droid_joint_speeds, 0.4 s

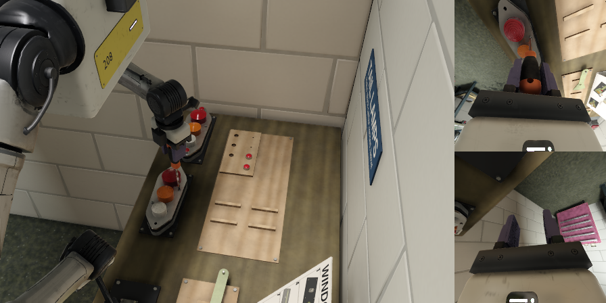R joints -1 55 -85 118 -148 55 101, -4 -207 116, -38 23 -90, -51 -86 0, 44. L joints -38 16 -32 133 -8 -93 92, 106 135 194, 0 0 -100, 85 -53 0, 31. Torso joints 693. Camera 423 -656 1010, -15 70 -70, 98 20 -1

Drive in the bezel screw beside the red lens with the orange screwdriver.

[0.00, 0.00, 0.00, 0.01, 0.00, 0.01, 0.00, 0.53, -0.29, -0.65, 0.47, 0.01, -0.24, 0.15, 1.06, 0.99, -0.003]
